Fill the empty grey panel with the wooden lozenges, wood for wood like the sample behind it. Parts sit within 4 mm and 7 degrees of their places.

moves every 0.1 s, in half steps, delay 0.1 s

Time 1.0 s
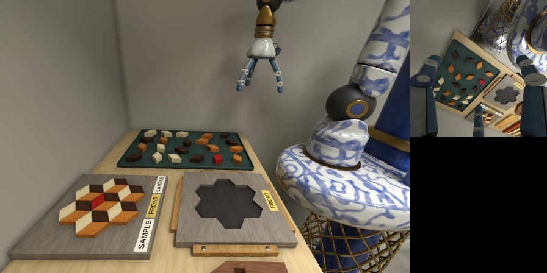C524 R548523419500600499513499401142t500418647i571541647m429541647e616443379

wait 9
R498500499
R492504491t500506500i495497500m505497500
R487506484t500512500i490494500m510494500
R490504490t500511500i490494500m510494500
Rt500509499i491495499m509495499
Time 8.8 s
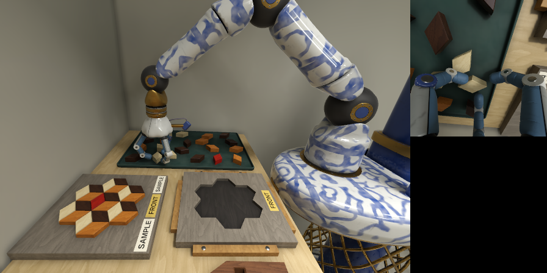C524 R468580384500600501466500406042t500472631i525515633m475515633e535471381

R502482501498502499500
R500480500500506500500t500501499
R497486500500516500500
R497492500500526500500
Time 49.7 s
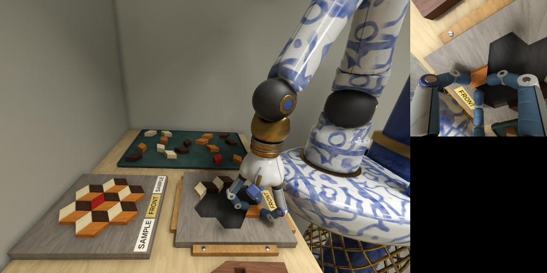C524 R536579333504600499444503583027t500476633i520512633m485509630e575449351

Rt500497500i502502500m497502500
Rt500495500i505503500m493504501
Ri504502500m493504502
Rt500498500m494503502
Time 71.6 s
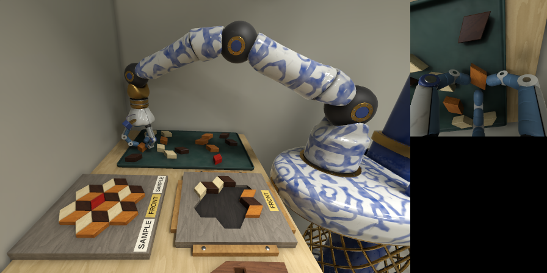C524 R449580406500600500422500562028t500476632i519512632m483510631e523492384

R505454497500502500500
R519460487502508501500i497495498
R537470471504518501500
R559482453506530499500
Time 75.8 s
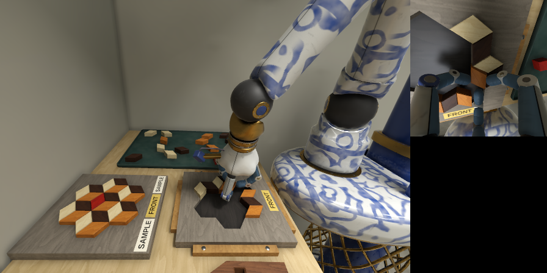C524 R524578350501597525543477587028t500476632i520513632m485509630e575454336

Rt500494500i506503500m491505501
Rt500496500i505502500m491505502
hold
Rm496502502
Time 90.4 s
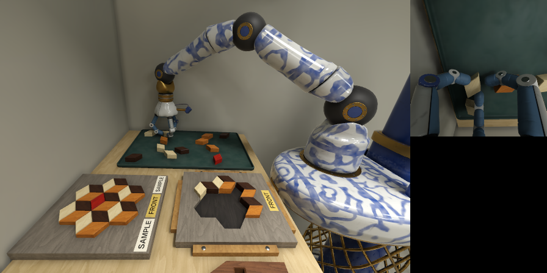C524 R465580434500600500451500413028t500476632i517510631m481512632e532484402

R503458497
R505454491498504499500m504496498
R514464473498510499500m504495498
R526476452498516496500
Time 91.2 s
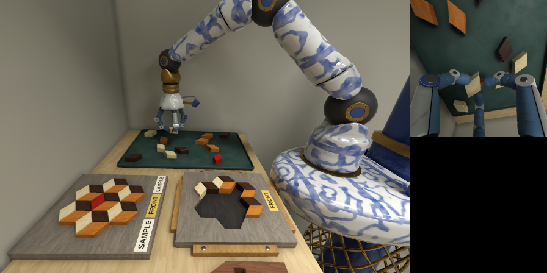C524 R478569411504600497430501429027t500477633i516509630m481512633e542466389

R563500391498536490500
R563500388498538490500e534464440
R563498388498538490500
R561498390499538489500
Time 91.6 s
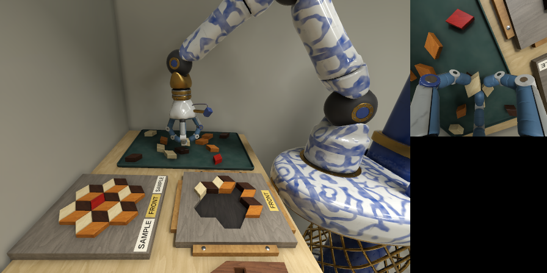C524 R490569390508600495415505448027t500477633i516509630m481512633e548460379

R561500390499538489500
R563500388500536490500
R563500388500536490500
R563500388500536490500
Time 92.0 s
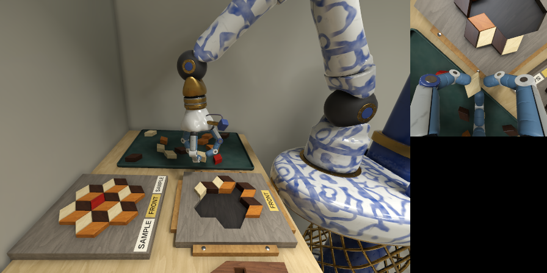C524 R504569366513599493404511474027t500477633i516509630m481512633e556454369

R561502390502536488500t500504498m503494498
R560506392502536488500
R555508401500534490500
R548510416500528490500
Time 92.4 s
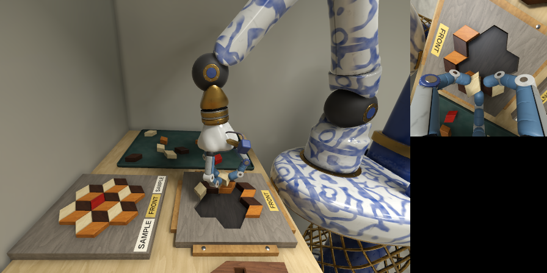C524 R518570343518598490402519501027t500477633i516509630m481512633e562451361

R534510440501520493500
R519508464498512496500
R508504484498506499500
hold
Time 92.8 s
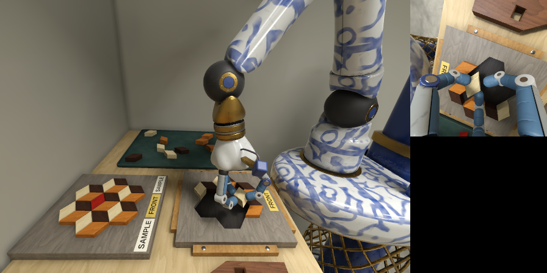C524 R525572331521597488404523515027t500477633i516509630m481512633e564451356

hold
hold
R502506501497490500500
R504510501497482500500
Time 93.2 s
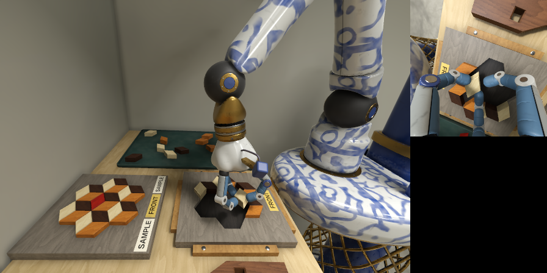C524 R525572331521597488404523514027t500477633i516509630m481512633e564451356

R504512501497488500500
R502514501
R500514500
R500512500
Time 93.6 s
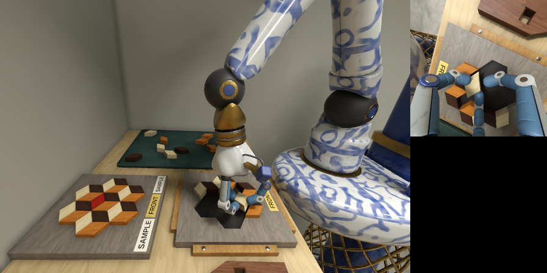C524 R525575331522597488403523506027t500477633i516509630m481512633e561453356

R500512500
R500512500
R503510500
hold
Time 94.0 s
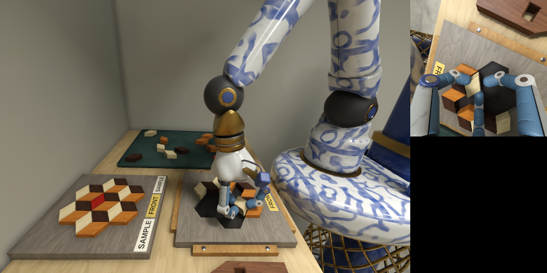C524 R526578331522597488403523507027t500477633i516509630m481512633e560454355

R503500500
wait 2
Rt500503499m502496498
Rt500501499m501498499
Rt500499500m499500500
Rt500498500i501501500m499501500
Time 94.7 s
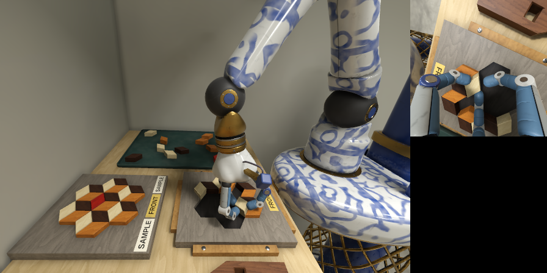C524 R526578331522597488403523507027t500476633i516509630m481512633e560454355

Rt500498500i502501500m498501500
Rt500496500i506503501m496502500
Rt500495500i508505502m495503500
hold
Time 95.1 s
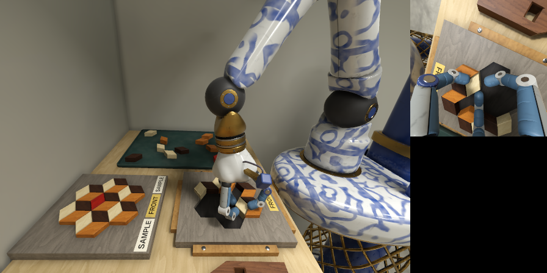C524 R526578331522597488403523507032t500474633i518510631m479513633e560454355

Rt500498500i505503501m497501499
hold
hold
R506500499
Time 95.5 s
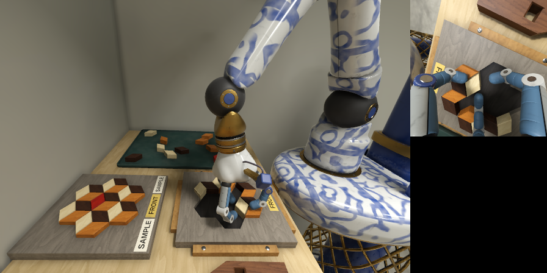C524 R526578331522597488403523507043t500470633i525514632m474515633e560454355

R510500498
R510500498
R507500498
R503498500
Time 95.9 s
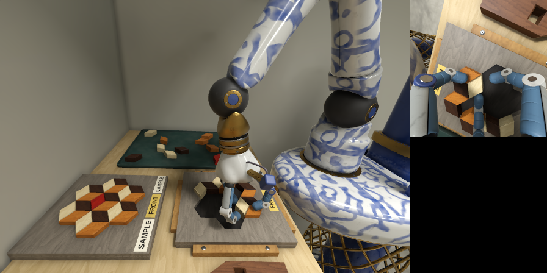C524 R528578331522597488403523507043t500470633i525515632m474515632e561453355

R500496500
R496490502
R494484501
R496480502
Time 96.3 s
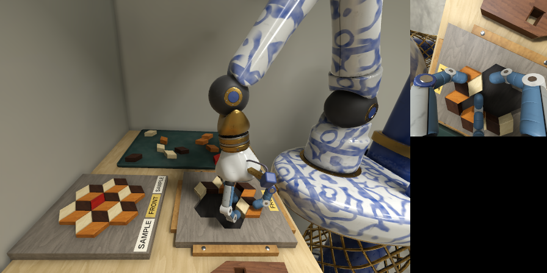C524 R527577331522597488403523507043t500470633i525515632m474515632e561453355

R498478506
R494476521502502501500
R487476541503502503500
R480484572505504504500
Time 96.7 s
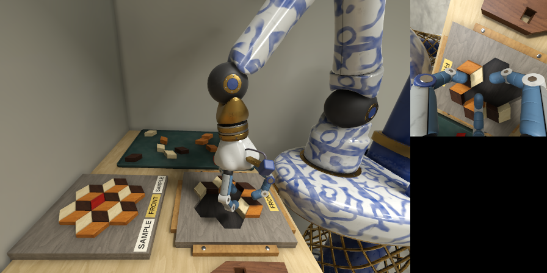C524 R526572334521597489403522507044t500470633i525515632m474515632e564451357

R472492598505506507500
R466496617506508508500
R464498626506508508500
R463500630508508509500
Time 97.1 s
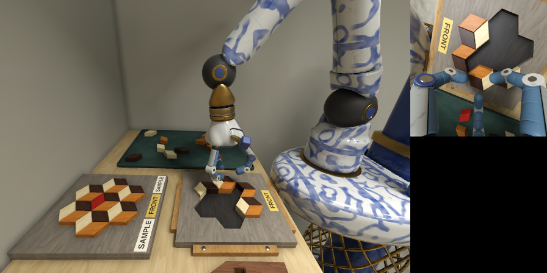C524 R520570356516598491402517513044t500470633i525515632m474515632e566449364

R461500630508508509500
R461498630508508509500
R462500632508508509500
R463504630508508509500
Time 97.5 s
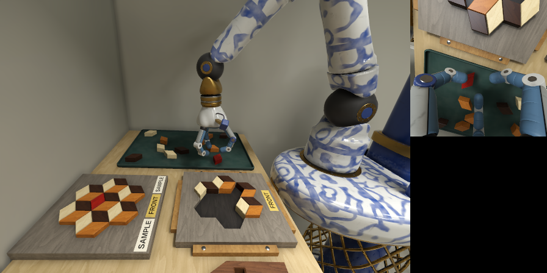C524 R511570385509599494402510519044t500470633i525515632m474515632e562451371

R463510627508508509500e459522531
R466516617506508508500
R470520600506506508500
R479518570505504507500
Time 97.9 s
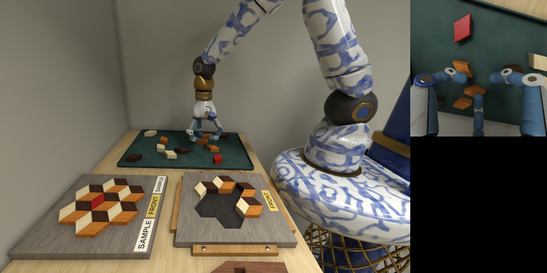C524 R503572411503600498403503526043t500470633i525515632m474515632e554455379

R487514541
R492506519
R498502506
R500500500502500501500
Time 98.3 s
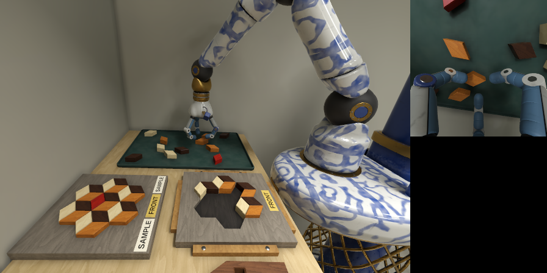C524 R501575419501600499404501527043t500470633i525515632m474515632e550459384

hold
R500502500
R500512500
R498522499502502501500
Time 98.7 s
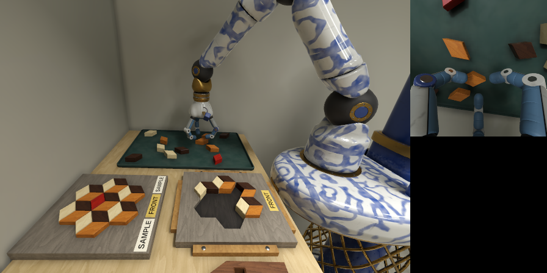C524 R501575419500600500404500527043t500470633i525515632m474515632e550459384

R500526500
R501522498
R500512500
hold
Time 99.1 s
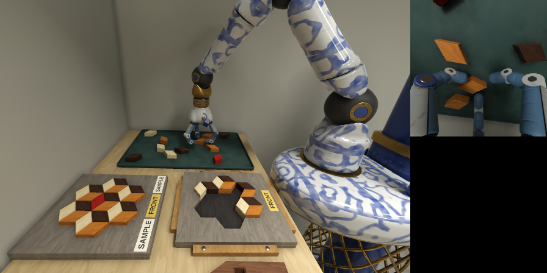C524 R501580419500600501404500528043t500470633i525515632m474515632e547460384

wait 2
Rt500503500i496498500m504498500
Rt500508500
Rt500507500i496498500m504498500
Ri496498500m504498500
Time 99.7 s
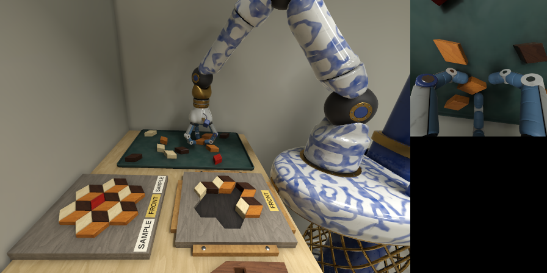C524 R500580419500600501404500528038t500473633i523513632m476514632e547461385

Rt500503500i496498500m504497500
Rt500498500i500499500m500499500
Rt500500498i498499498m502498498
Rt500501498i497498498m504498497
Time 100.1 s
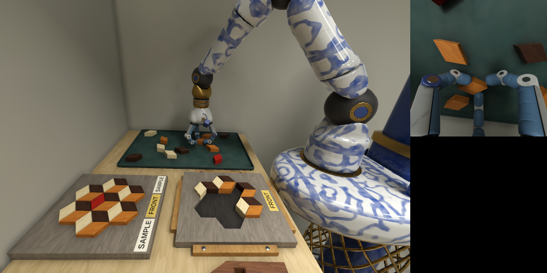C524 R500580419500600501404500528030t500477633i519511632m479512633e547461385

R500490500
R500474500t500503499i497498499m504497499
R501460498t500504499
R501454496
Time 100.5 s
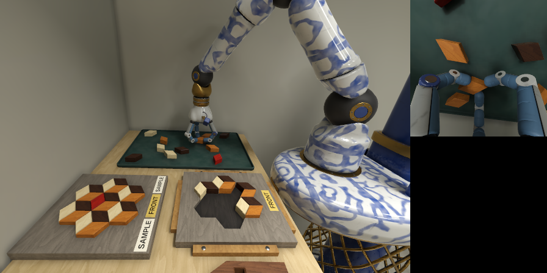C524 R500578419500600501404500528028t500477632i517509631m481513632e548460384

R505462481i499499500m503495498
R509476458498496499500
R512486432498494499500
R518494406500494500500
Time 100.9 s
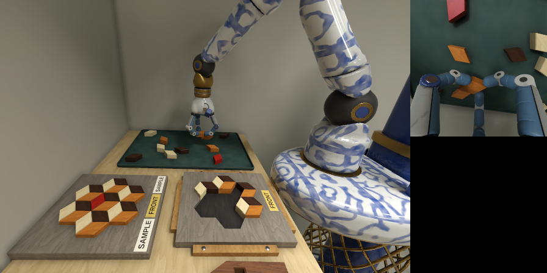C524 R502570414500600500404500527026t500477633i515508630m481513633e554455381

R521498388500492500500
R522500381500492500500
R523500380498492499500
R523498380498492499500
